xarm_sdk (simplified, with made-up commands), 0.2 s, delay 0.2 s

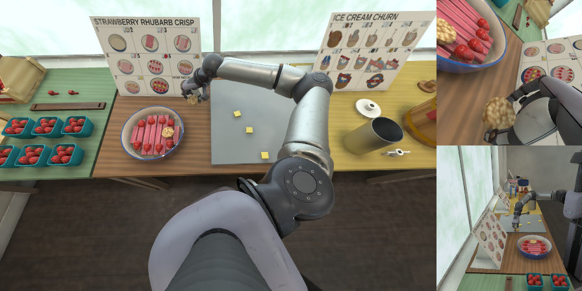R 537 -115 80, 0 0 -100, 70 72 0, 30, tips 12 9 105, 13 65 105, 6 38 53, -8 36 47. Base. Head -26 67. Camera 103 -27 582, 35 -17 -92, -44 -90 0
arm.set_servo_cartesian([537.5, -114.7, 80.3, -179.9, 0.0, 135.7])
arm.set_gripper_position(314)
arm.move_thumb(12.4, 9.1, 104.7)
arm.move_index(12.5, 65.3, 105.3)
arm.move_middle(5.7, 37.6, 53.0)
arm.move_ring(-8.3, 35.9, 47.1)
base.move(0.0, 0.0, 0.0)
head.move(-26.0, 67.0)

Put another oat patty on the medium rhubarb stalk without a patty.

arm.set_servo_cartesian([524.7, 0.2, 80.6, -180.1, 0.0, 135.8])
arm.set_gripper_position(152)
arm.move_thumb(12.7, 20.5, 103.7)
arm.move_index(13.7, 53.6, 103.6)
arm.move_middle(5.7, 37.1, 53.6)
arm.move_ring(-8.3, 35.5, 47.4)
base.move(-0.1, 0.0, 0.0)
head.move(-26.0, 66.8)
